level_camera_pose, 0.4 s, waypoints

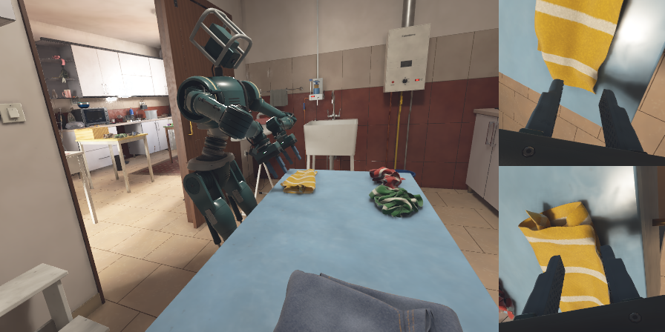R 106 300 991, 45 87 -19, -80 49 35, 38. L 207 303 1209, 46 87 -19, -79 50 36, 38. Base. Camera 1172, -2 25 97, 100 8 0
R527575498545587481420549535038 L552576552546587481421550536038 B500500500

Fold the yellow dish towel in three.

R526576498547586480421551535026 L552576552544588481420548536033
